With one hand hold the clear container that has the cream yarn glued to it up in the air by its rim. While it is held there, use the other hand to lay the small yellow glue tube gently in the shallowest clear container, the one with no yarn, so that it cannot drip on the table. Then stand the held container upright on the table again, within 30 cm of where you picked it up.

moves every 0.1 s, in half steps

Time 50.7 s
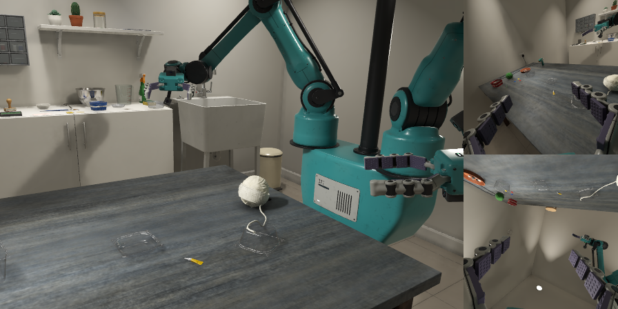C514 R447528533508526404600501509116e522454573 L554545396405516526526497596116e616457432

R502498500 L502498500
R502502500 L502502500
R502512500e498516500 L502512500e498516498
R502528502e498534500 L502528502e500532500
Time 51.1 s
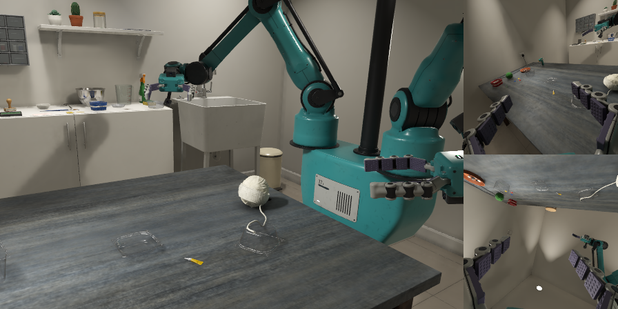C514 R447530533508526404600501509116e522454573 L554546396405516526526497596116e616458431

R502544502e498550500 L502544502e498548500
R502558502e494558501 L502558502e500560492
R502562500e491560502 L502562500e498562487
R502556500e494556501 L502556500e500558492
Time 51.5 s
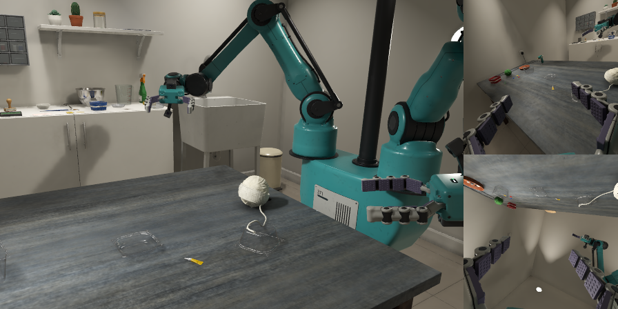C514 R447540533508526404600501509116e521464573 L554557396405516526526497596116e616468430

R502548500e498552500 L502548500e498552498
R502546502e498552500 L502546500e498552500
R502550502e498554500 L502550500e498554498
R502548500e498554500 L502550500e498554500
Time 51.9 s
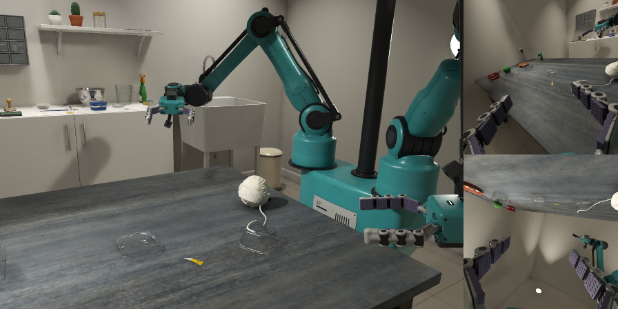C514 R447549533508526404600501509116e521473573 L554566396405516526526497596116e616477430

R502548500e500554500 L502548502e498552500
R502542500e502552498 L502542502e499548506
R502530500e504542499 L502530500e498538510
R502514500
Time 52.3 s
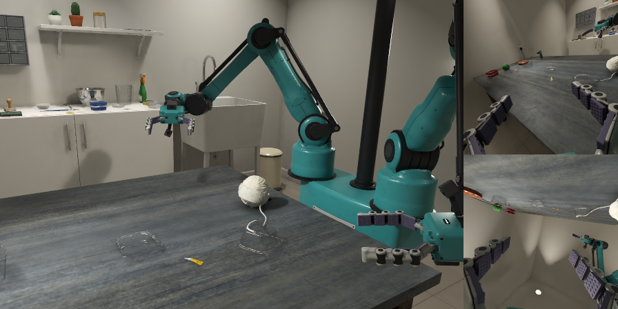C514 R447557533508526404600501509116e522482573 L554573396405516526526497596116e616485431

hold
L502498502
hold
hold
hold
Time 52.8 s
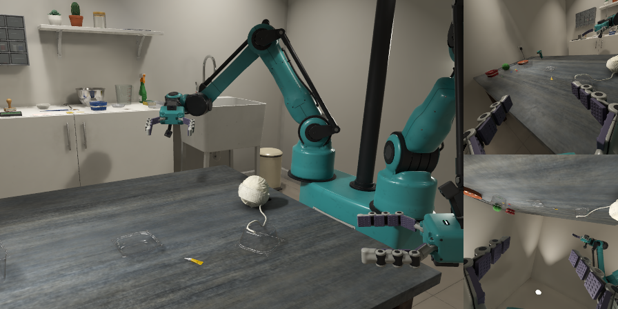C514 R447557532508526404600501509116e522483573 L554574396405516526526497596116e616486432

R512504492502494511500 L484504509497500495494
R525510478504486521500 L461510521495502487483
R542518462507474536500 L427518536492504478500
R557524448511466547500 L403522548490504469470
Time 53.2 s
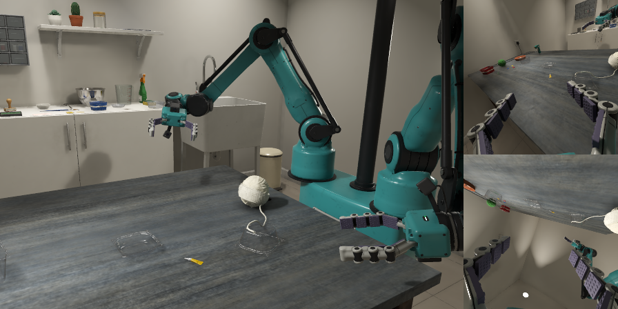C514 R451559528514530406597515519116e523482571 L546576400407525527527497596094e612484435

R569530438513460558500 L385528554487504465500
R575532431514456562500 L376530561486504460486
R577534430516454564500 L373532562486504460500
R577534430516454564500 L371532564484504460484
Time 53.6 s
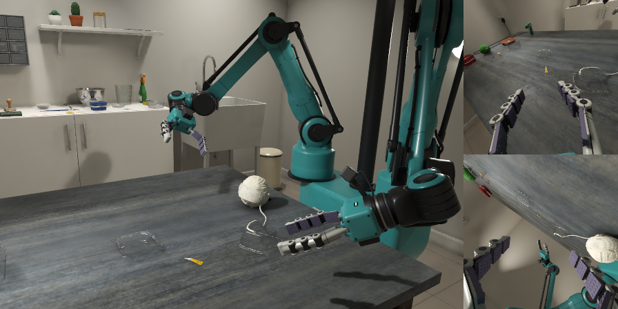C514 R462565517523543413580542542116e529478565 L526581409415545527530498595072e602478447

R577534432515454566500 L371530562484504460500
R577534430515454566500 L371530562484504460486
R575534429515454566500 L373528562486504460500
R575534429515454566500 L380528560485502462490
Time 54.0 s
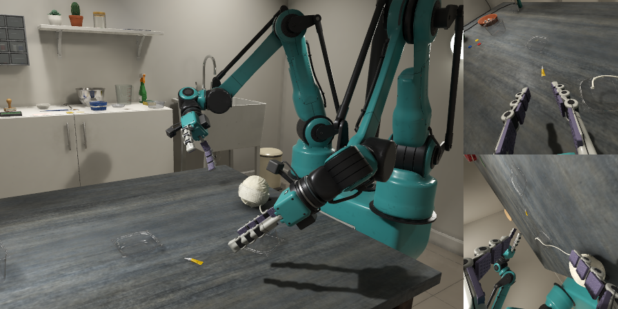C514 R477572503524563426538564567116e541473559 L501588421432569524533499594044e594476458

R575532431515454566500 L394522552486502467500
R575532431515454566500 L410518543489502473496
R575532431513456566500 L432512533492502480500
R573532429514456564500 L451508523495502487500
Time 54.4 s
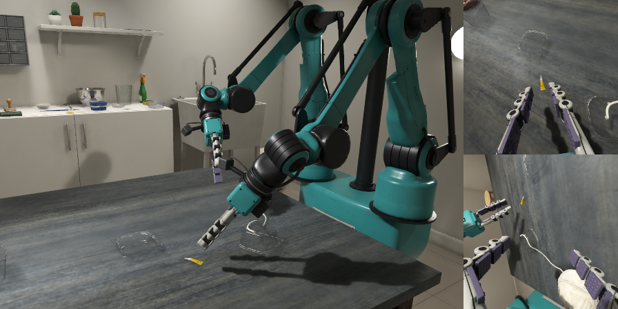C514 R490579490515578439491563577116e556469556 L486592429445581520534500594035e585477462

R573532429514456564500 L473504513
R573532429513454566500 L489500506498500498500
R573532429513454566500 L500498502
R573530429513454566500
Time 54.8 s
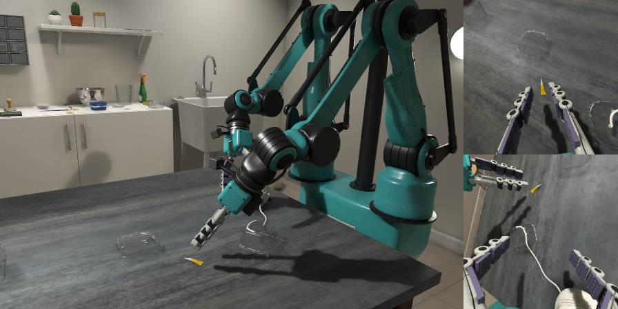C514 R503585478498586449447543573116e566468558 L483592430447582519535500594035e583478462

R571528431512456564500
R569526432511458559500
R561524441510464553500
R551520449507468544500
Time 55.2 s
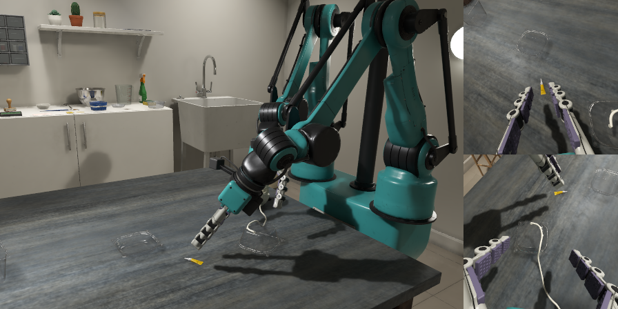C514 R514591466479585453420513559116e567468557 L483592430447582519534500594035e583478462

R538514461505476534500
R528510473504482523500
R517504487
R507500495501496504500
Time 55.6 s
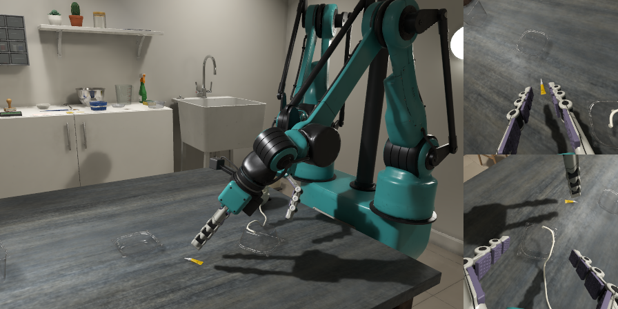C514 R519593461472583452414500550116e565469552 L483592429447582519534500594035e583478462

hold
R502498500
hold
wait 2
R502496502 L502494502
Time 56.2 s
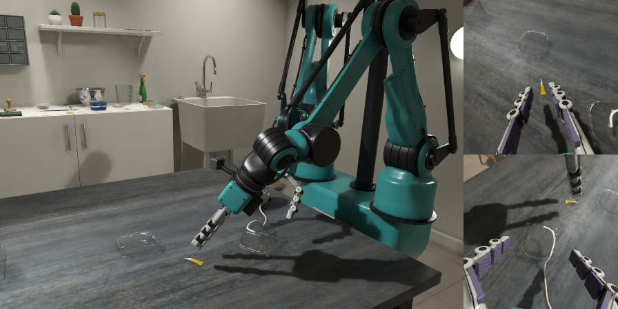C514 R519593461472583452413500550116e565469552 L483592430447582519535500594035e583478462

R502494502
L502494502
hold
hold
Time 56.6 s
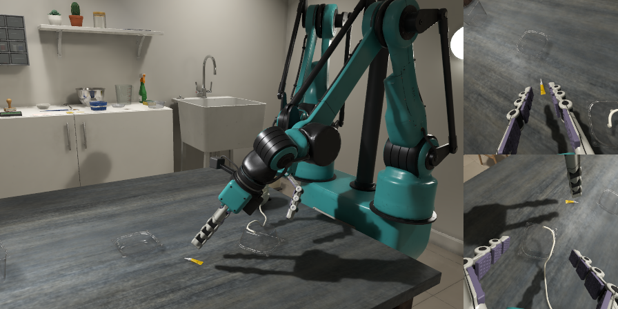C514 R519592461472583452413500550116e566469553 L483592430447582519535500594035e583478462

R492514488
R485532474
R480548465
R482552466
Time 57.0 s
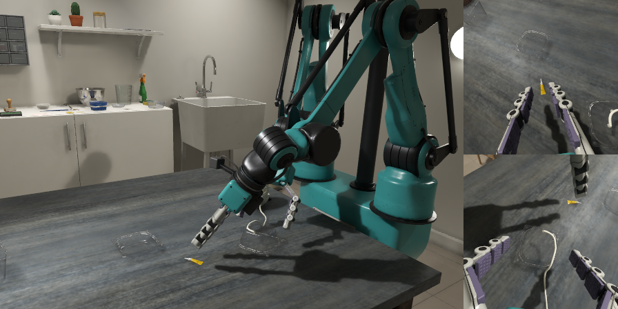C514 R516599457472583452413500550116e561470543 L483592430447582519534500594035e583478462

R488546479
R494536491
R498520498
hold
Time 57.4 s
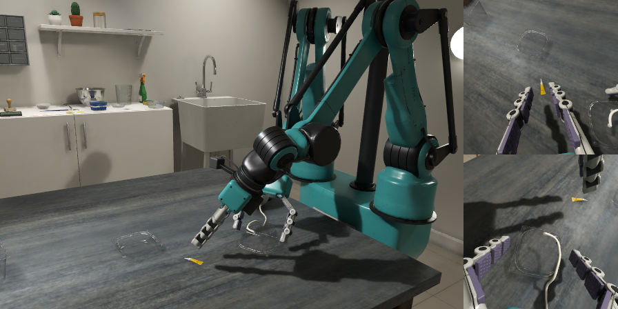C514 R515605455472583452413500550116e556474532 L483592430447582519534500594035e583478462

hold
R502498502500502500464
hold
hold
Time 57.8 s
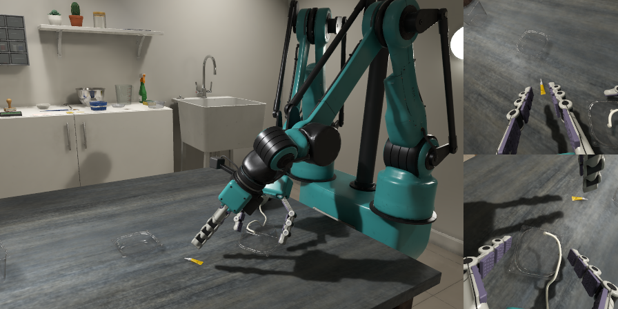C514 R515605455472583452414500551103e555474532 L483592430447582519535500594035e583478462

hold
hold
hold
hold
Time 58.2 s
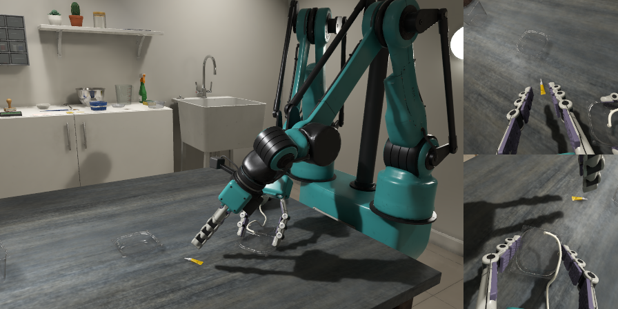C514 R515605455472583452414500551083e555474532 L483592430447582519535500594035e583478462

hold
R500482502500500500496
R501466506
R501448515
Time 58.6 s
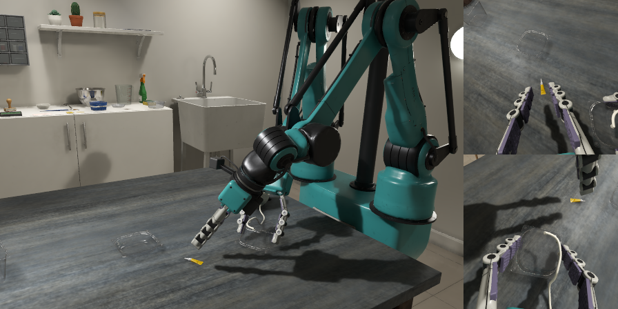C514 R515603455472584453414500551082e557473535 L483592430447582520535500594035e583478462

R502438523
R500424531
R501416535
R501416537
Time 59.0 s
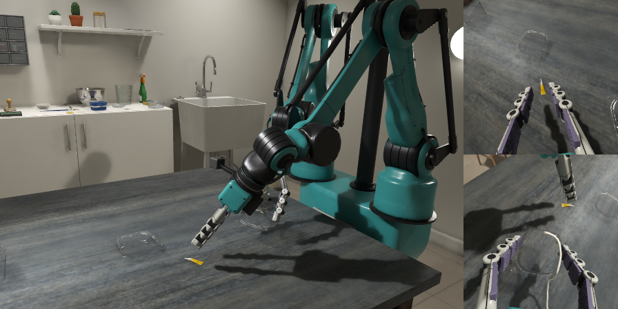C514 R515589460473584453414500551082e565469552 L483592430446582520535500594035e583478462

R502426533
R501442527
R500458518
R500476512
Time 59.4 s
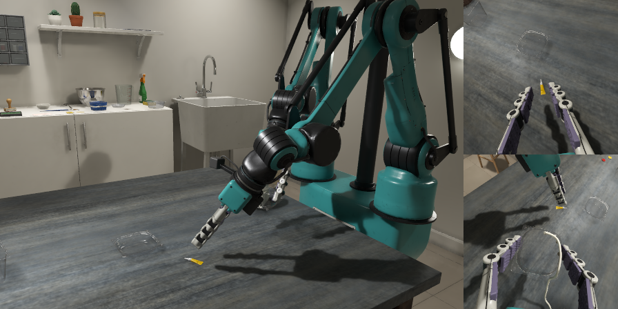C514 R515579465472584453414500551082e573468567 L483592430446582520535500594035e583478462

hold
hold
hold
L491516504500500500495
R502496500 L482536509500502500492
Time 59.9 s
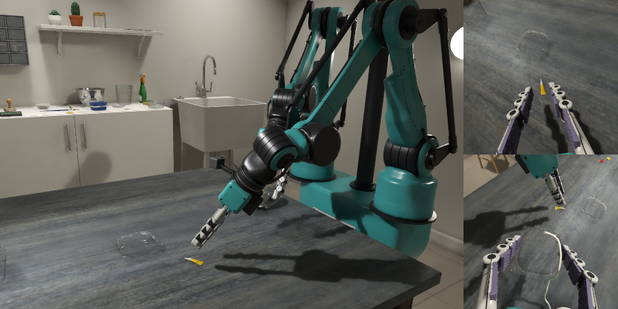C514 R515579465472583452414500551082e574469569 L483592430447582519535500594035e583478462

L474552509
L476554509
L484544507
L493532505
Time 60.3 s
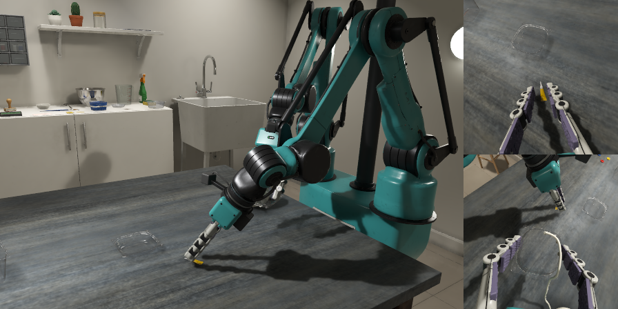C514 R515579465472583453414500551082e574469569 L479601431447582520535500594027e575483458

L500516502
hold
hold
L502498502500500500482
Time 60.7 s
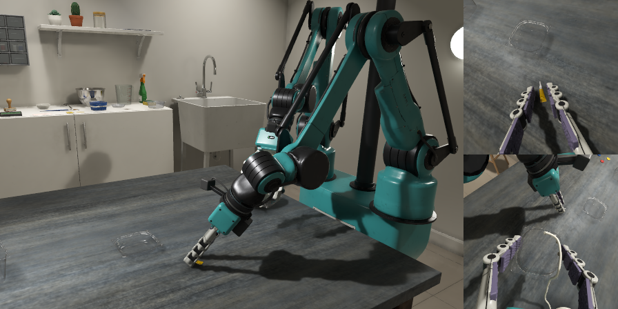C514 R515579465472583452414500551082e574469569 L478604431447582520535500594027e573485457

hold
hold
hold
L500498500
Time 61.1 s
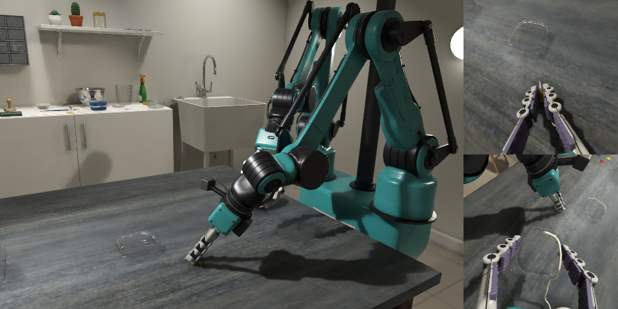C514 R515579465472583452414500551082e574469569 L478605431447582520535500594010e573485458

hold
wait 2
L500480502
L495460503
L482442509
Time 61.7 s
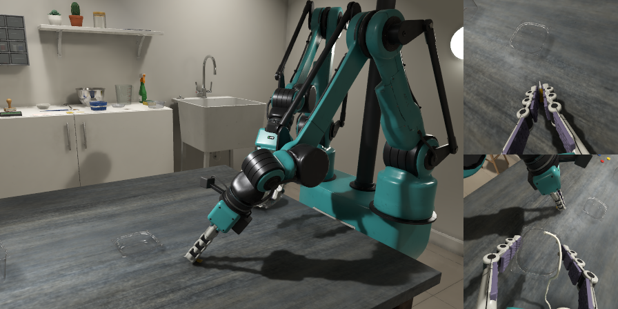C514 R515579465472583452414500551082e574469569 L478603431447582520535500594010e575484458

L462434515500498500500
L438434522500496500500
L419438529500494502500
L405458534499494504500
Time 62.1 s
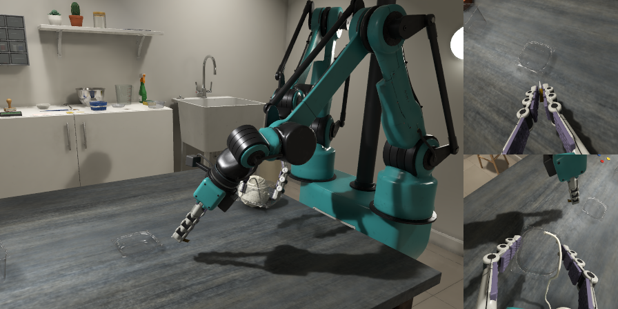C514 R515579465472583452414500551082e574469569 L469591434447583519534500594010e576481463

L399480537501492504500
L406504532
L421516529502494502500
L442518523500496502500
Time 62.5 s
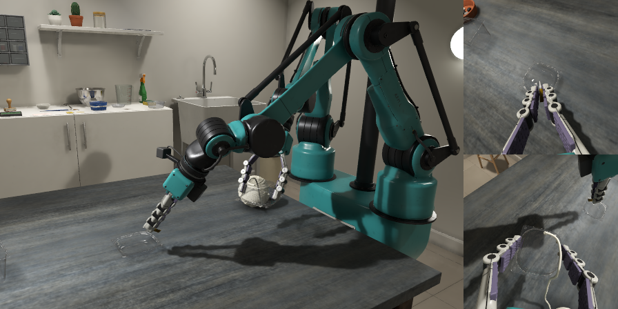C514 R515579465472583453414500551082e574469569 L452591440445582518530500595010e568486464

L460512516500496502500
L478504508
L491500504
hold
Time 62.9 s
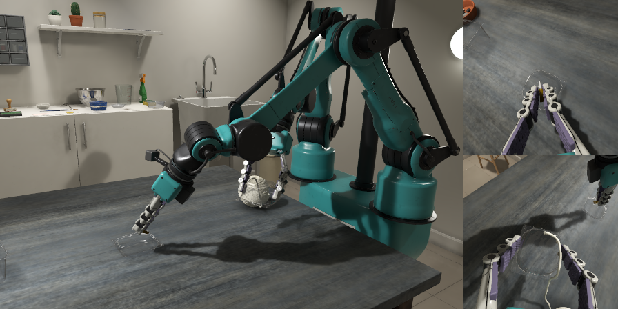C514 R515579465472583452414500551082e574469569 L446593442445582516528500596010e564488465

L502498500500500502500
hold
L502496500
L500500502
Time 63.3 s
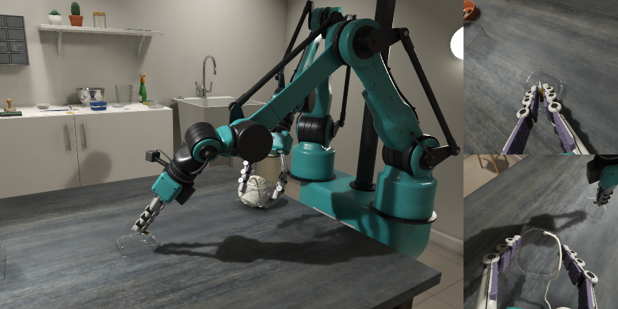C514 R515579465472583452414500551082e574469569 L446593442444581516528500596010e564488465

L496516501
L491536502
L487548504
L487546504
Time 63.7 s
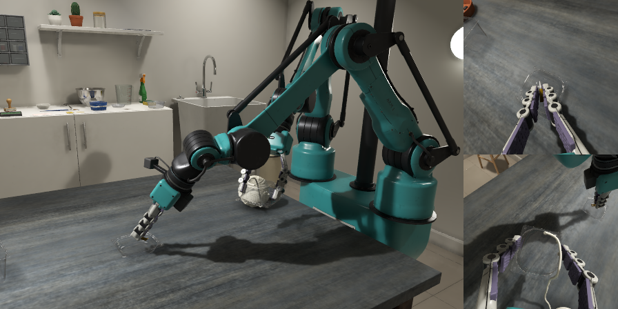C514 R515579465472583452414500551082e574469569 L445598443444581516528500596010e561491464

L491536502
L498524502
hold
hold
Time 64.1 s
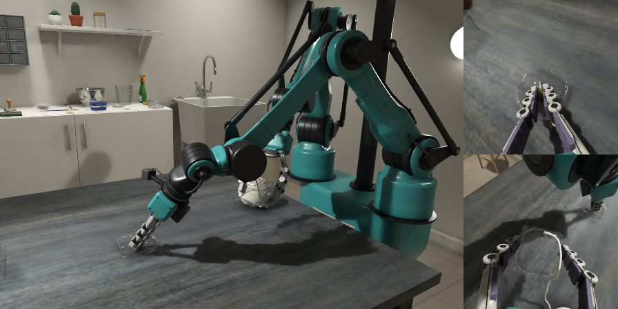C514 R515579465472583452414500551082e574469569 L444604443444581516528500596010e558494463

L502498500
hold
hold
L502496500500500500510
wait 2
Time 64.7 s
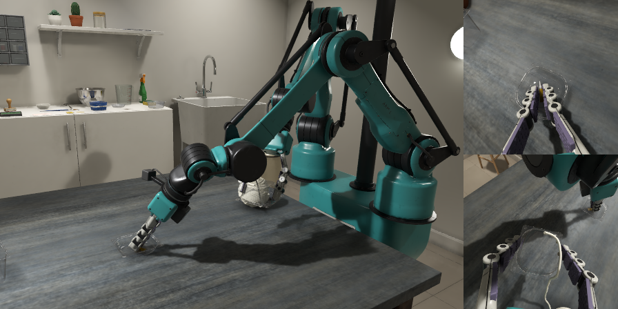C514 R515579465472583452414500551082e574469569 L444604443444581516528500596013e558494463

hold
hold
hold
L504486501
L509468498
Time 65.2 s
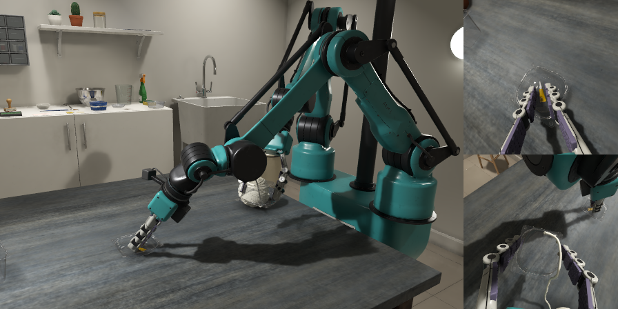C514 R515579465472583452414500551082e574469569 L444603443444581516528500596020e558494463

L522448500500500500509
L540434504
L560430514500500500530
L581430522
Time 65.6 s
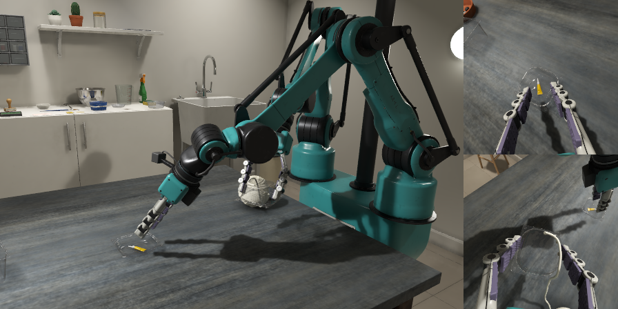C514 R515579465472583452414500551082e574469569 L451592444444581516528500596050e566487465

L586436527500500500522
L582444527
L567456522500500500509
L552468516
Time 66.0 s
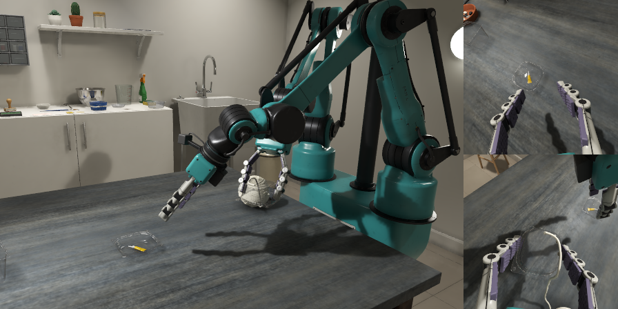C514 R515579465472583452414500551082e574469569 L465583448444581516528501596070e580478470

L533478511
L517488505
hold
hold
hold
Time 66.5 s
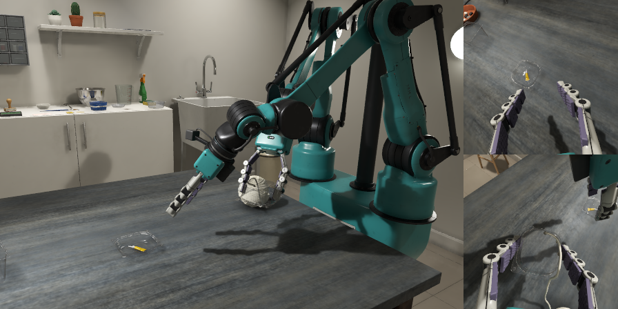C514 R515579465472583452414500551082e574469569 L468582449444581516528500596070e584475472

R502516492
R502536482
R500564467
R500580459
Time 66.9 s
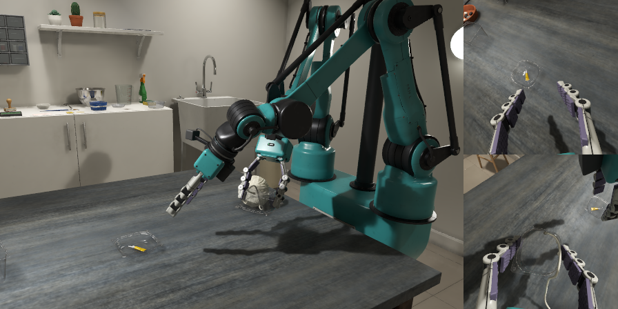C514 R515585462472583452414500551082e569468560 L468582449444581516528500596070e584475472

R502582460
R503576466
R502562478
R502552488
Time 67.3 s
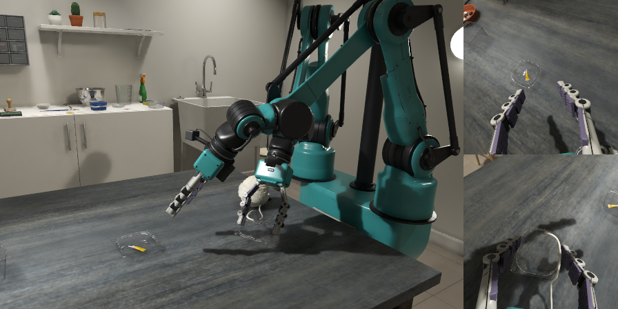C514 R515599455472583452414500551082e559471539 L468582449444581516528500596070e584475472

R503538496
R502526500
R502512500
hold
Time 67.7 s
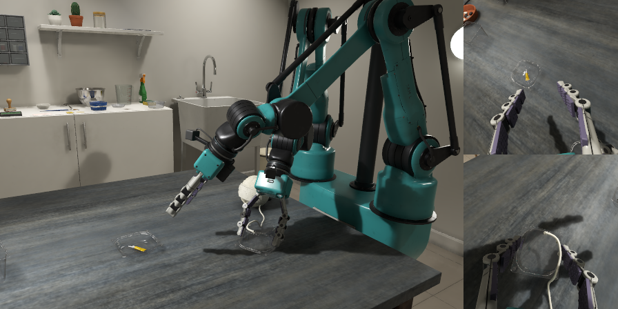C514 R515605455472583452414500551082e555474532 L468582449444581516528500596070e584475472

hold
R502498500500500500534
hold
hold
hold
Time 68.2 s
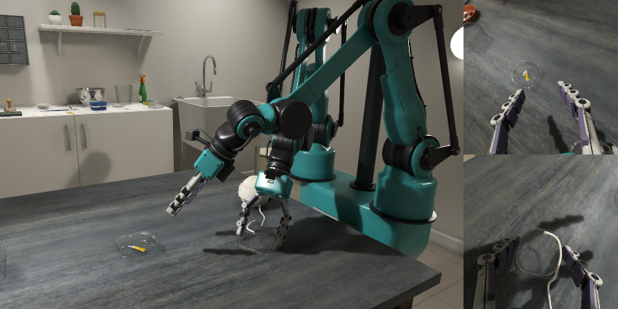C514 R515605455472583453414500551099e555474532 L468582449444581516528500596070e584475472

hold
R500496502
R502494502
R504480509
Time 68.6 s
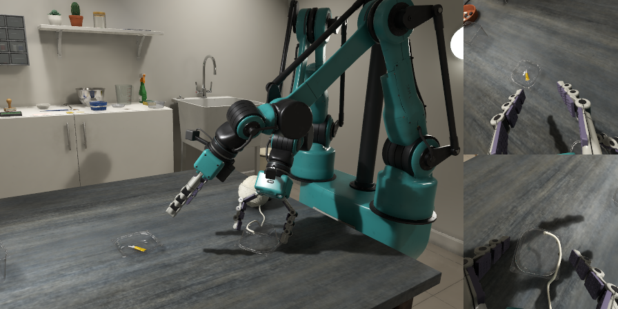C514 R515605455472583453414500551116e555474532 L468582449444581516528500596070e584475472

R511462518
R518440532
R524426542
R531416551
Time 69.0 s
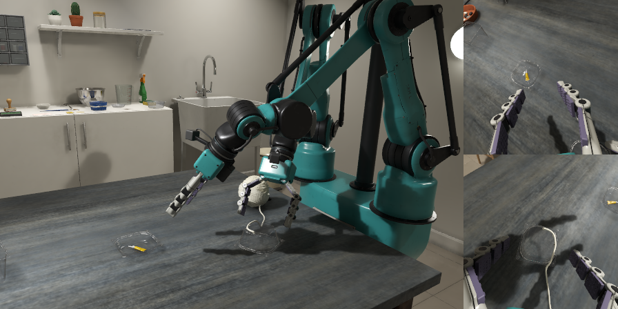C514 R518595460472584453414500551116e562470545 L468582449444581516528500596070e584475472

R534414556
R534420556
R531430551
R523446539
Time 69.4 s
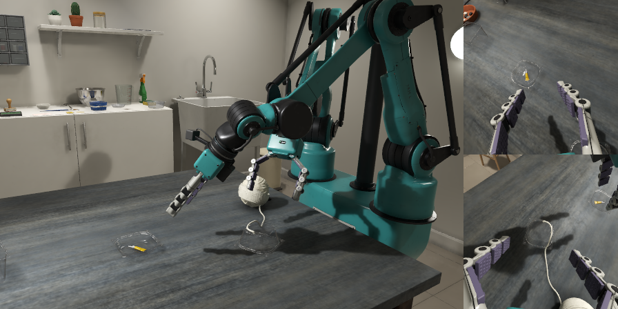C514 R523581469472584453414500551116e575469572 L468582449444581516528500596070e584476472

R517460528
R509476514
hold
hold
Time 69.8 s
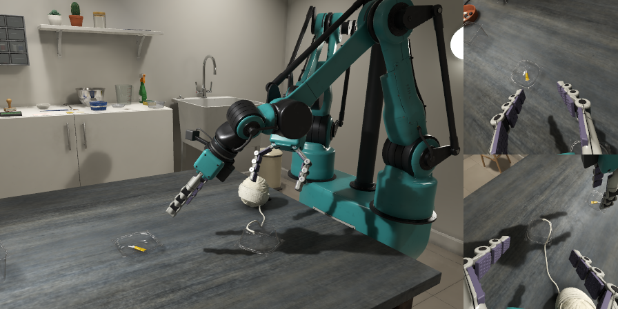C514 R525578472472584453414500551116e579471582 L468582449444581516528500596070e584476472

hold
hold
hold
hold
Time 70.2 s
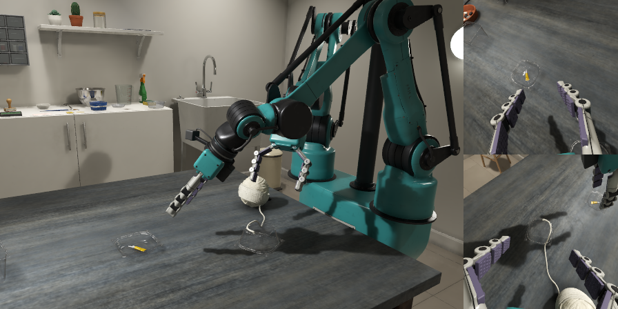C514 R525578472472583452414500551116e579471582 L468582449444581516528500596070e584476472

hold
hold
